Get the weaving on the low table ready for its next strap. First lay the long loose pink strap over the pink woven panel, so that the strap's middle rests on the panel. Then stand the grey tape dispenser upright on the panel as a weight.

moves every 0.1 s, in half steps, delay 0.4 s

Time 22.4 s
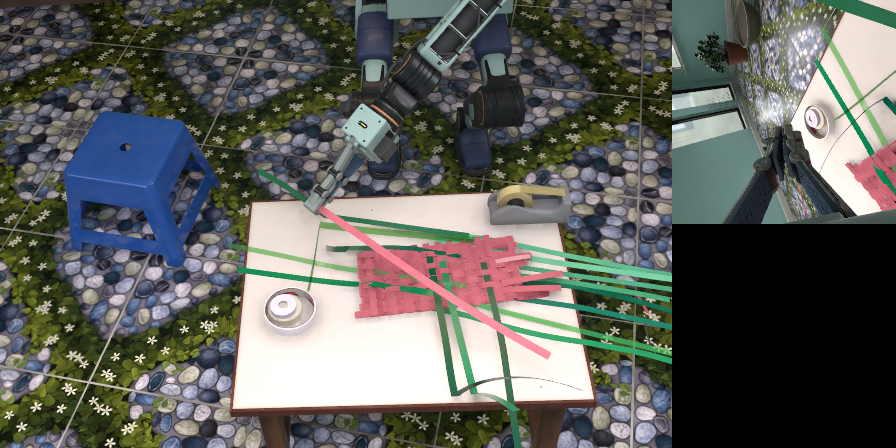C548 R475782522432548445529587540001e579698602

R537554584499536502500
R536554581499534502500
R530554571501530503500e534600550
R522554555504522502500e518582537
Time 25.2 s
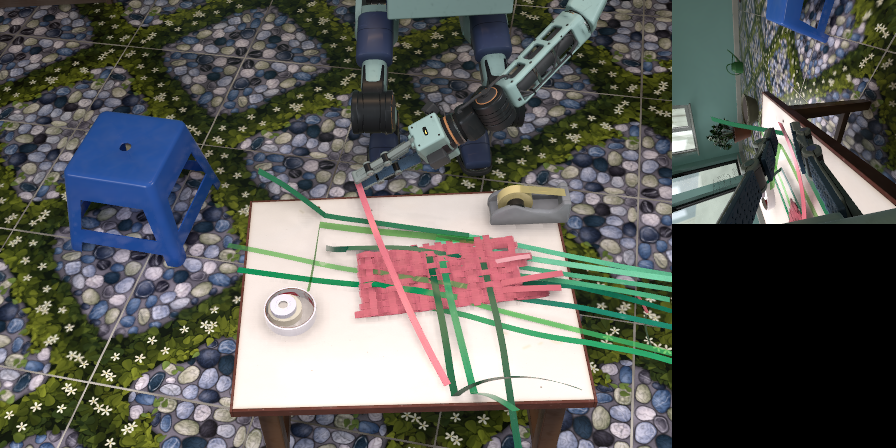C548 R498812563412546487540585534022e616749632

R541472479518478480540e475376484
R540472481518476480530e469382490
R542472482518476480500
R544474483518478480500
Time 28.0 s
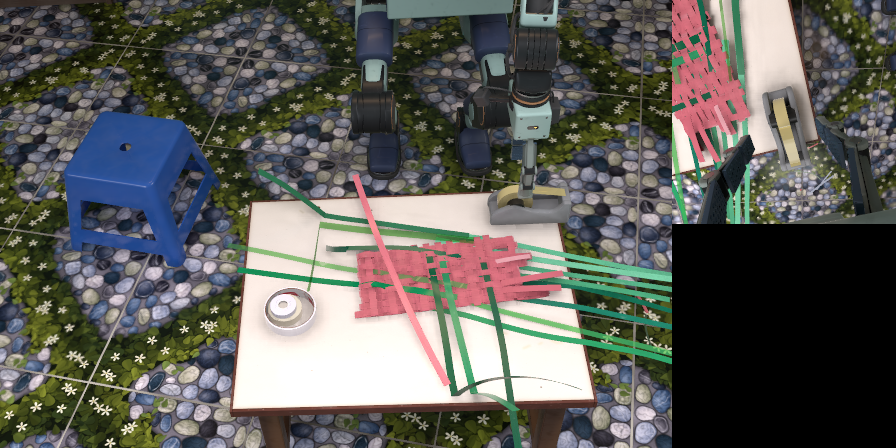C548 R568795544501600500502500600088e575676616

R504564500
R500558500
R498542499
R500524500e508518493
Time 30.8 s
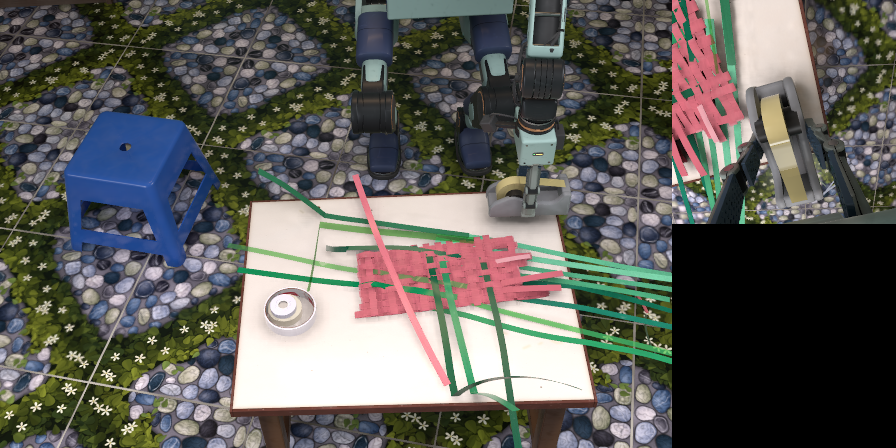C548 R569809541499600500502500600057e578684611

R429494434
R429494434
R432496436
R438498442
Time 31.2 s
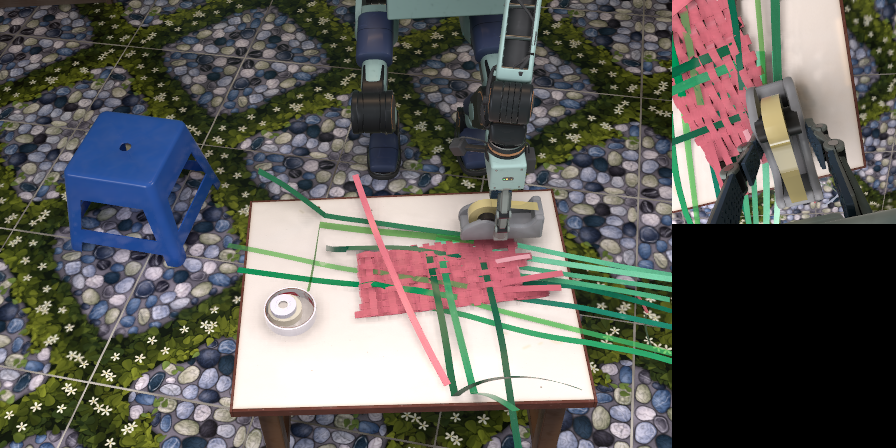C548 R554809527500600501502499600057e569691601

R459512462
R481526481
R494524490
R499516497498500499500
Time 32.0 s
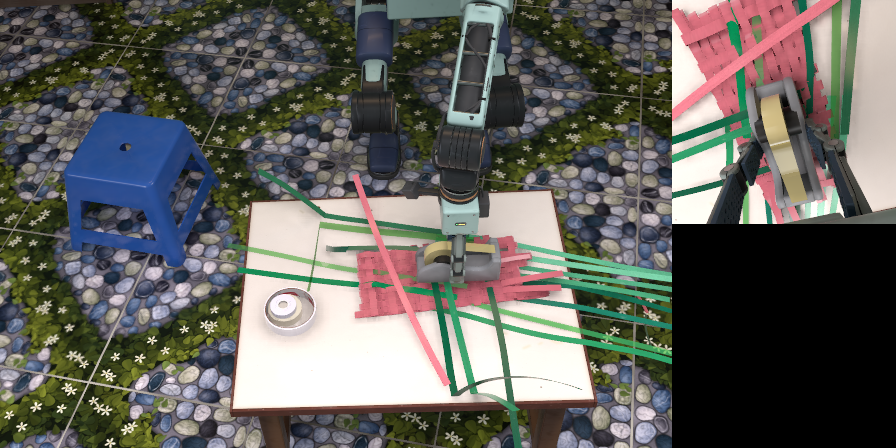C548 R535814509500600500503500600057e551711589

hold
hold
R500504500
hold
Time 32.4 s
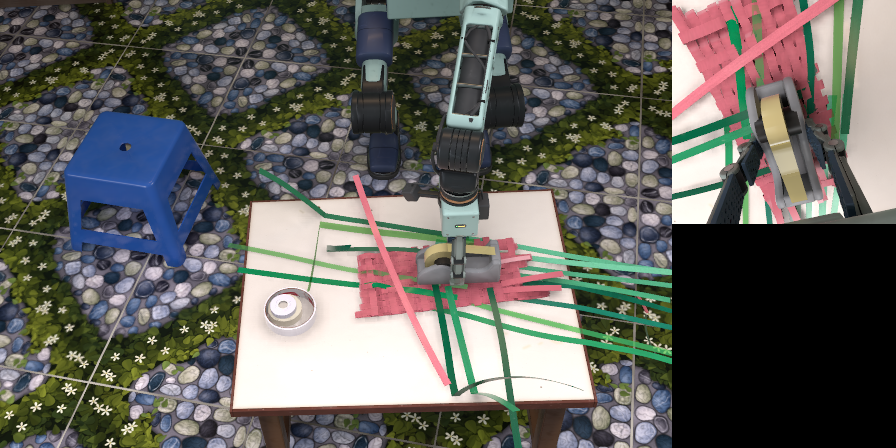C548 R535815509500600500503500600057e551712588

hold
hold
hold
hold
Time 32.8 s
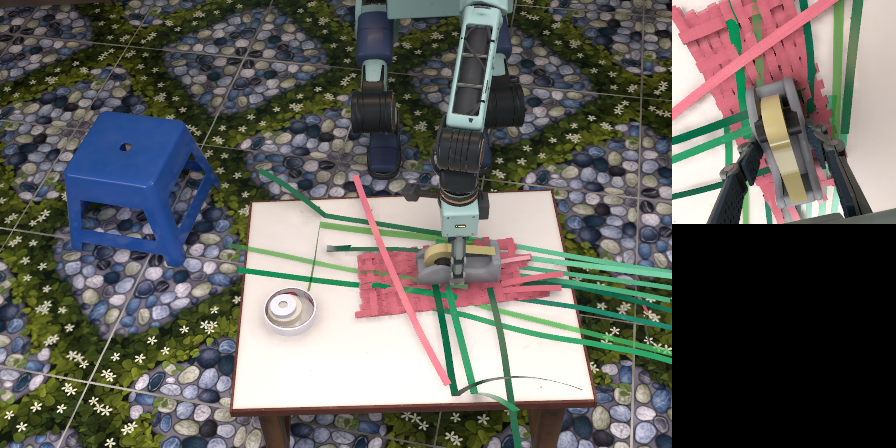C548 R535815509500600500503500600057e551712588

hold
hold
hold
hold
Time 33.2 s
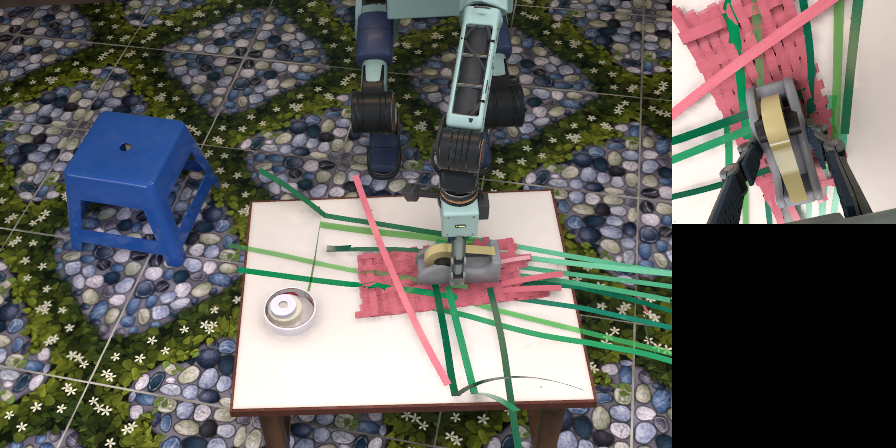C548 R535815509500600500503500600057e551712588

R500496500
hold
hold
hold
hold
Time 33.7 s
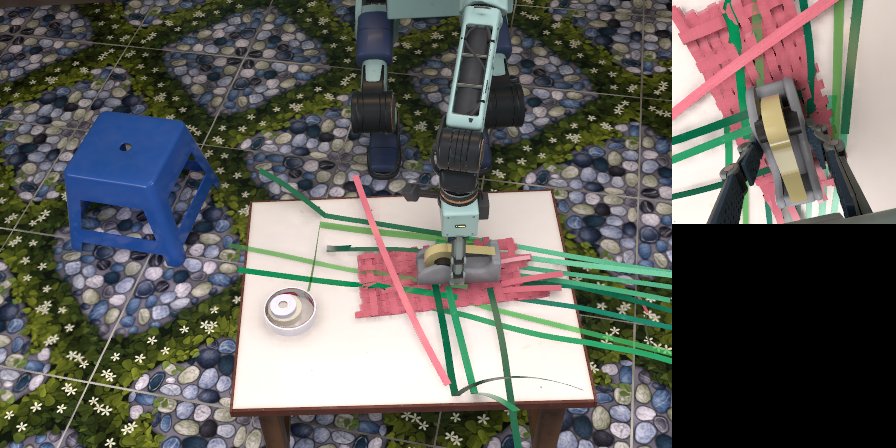C548 R535815509500600500503500600057e551712588

R500496500
hold
hold
hold
R500496500
hold
hold
hold
R500500500500500500527
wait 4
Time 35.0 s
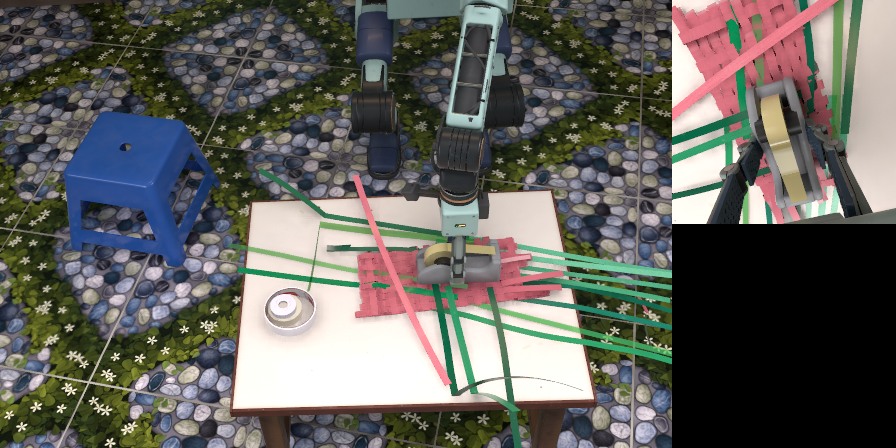C548 R535815509500600500503500600057e551711589

hold
R500496500
R500478500
R500456500
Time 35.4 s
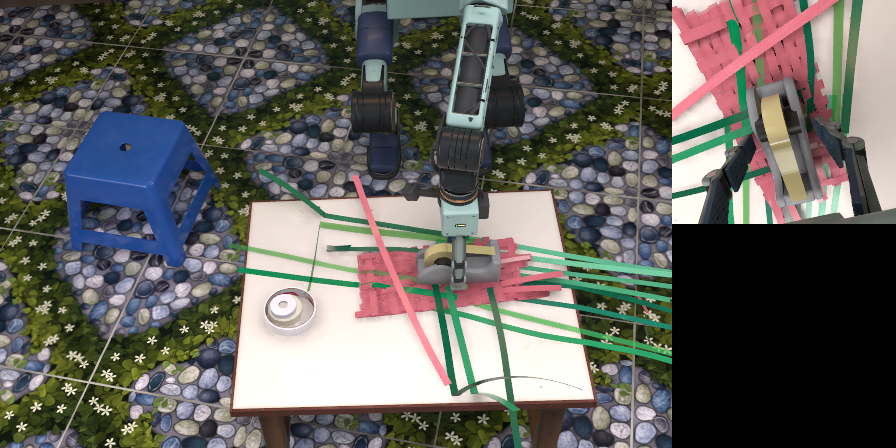C548 R535815509500600500503500600084e551711588

R500434500
R500420500
R502414501
R500422500
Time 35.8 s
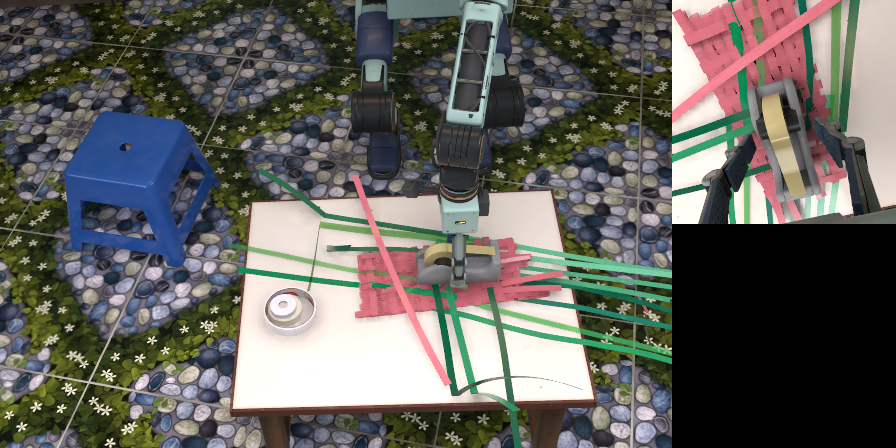C548 R535811509500600500503500600084e551710589

R501434498
R500452500
R500476500
hold
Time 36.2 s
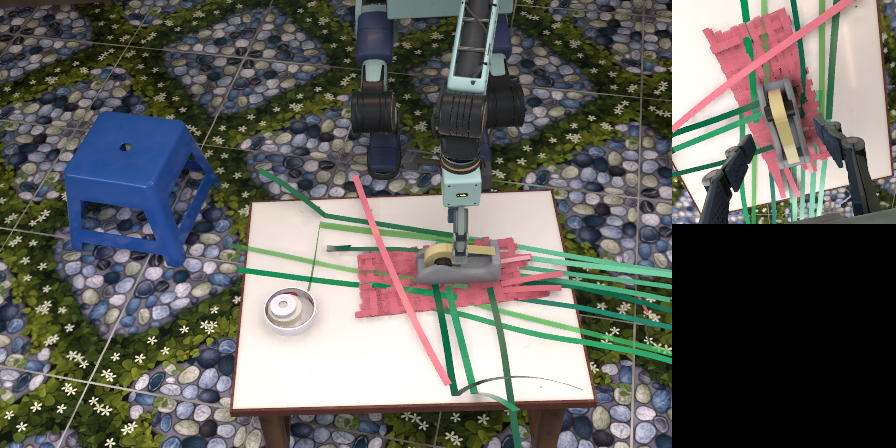C548 R535794509500600499503500600084e551701592

hold
hold
R500500500
hold
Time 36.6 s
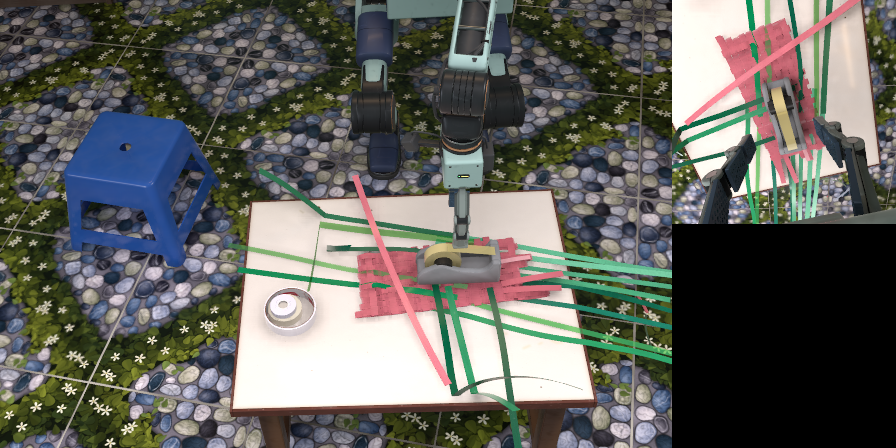C548 R535786509500600500503500600084e550697593

hold
hold
hold
hold
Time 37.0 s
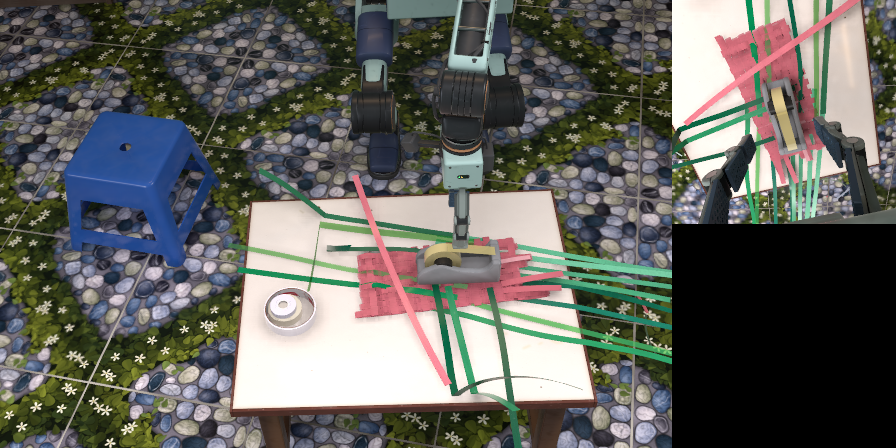C548 R535786509500600500503500600084e550697593

hold
hold
hold
hold
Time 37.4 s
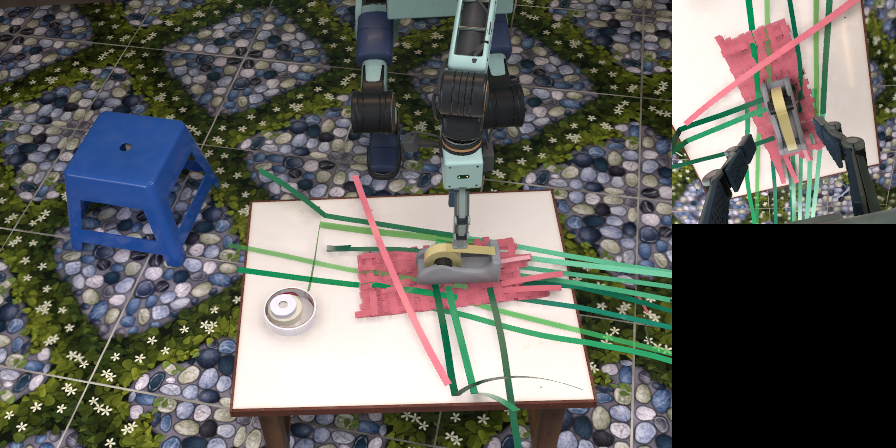C548 R535786509500600500503500600084e550697593

done
